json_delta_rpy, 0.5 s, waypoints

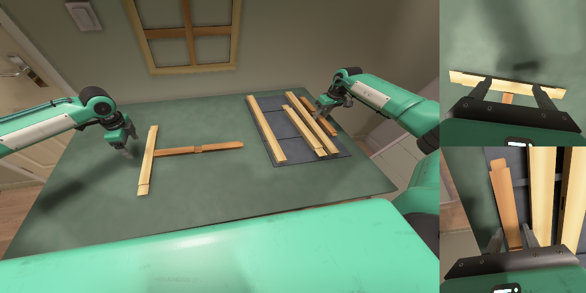R 626 -609 833, -1 0 -100, -6 100 0, 44. L 533 282 877, 0 0 -100, 100 0 0, 90. Base. Head -9 53. Camera 129 -12 1345, 60 -9 -80, -15 -99 0

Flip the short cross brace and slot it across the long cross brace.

{"right": {"position": {"x": -0.2, "y": -0.3, "z": 0.0}, "grip": 0.00}, "left": {"position": {"x": -0.1, "y": 0.1, "z": 0.0}, "rotation": {"roll": -0.1, "pitch": 0.0, "yaw": 0.0}}, "base": {"forward": -0.1, "left": 0.0, "turn_left": 0.0}}
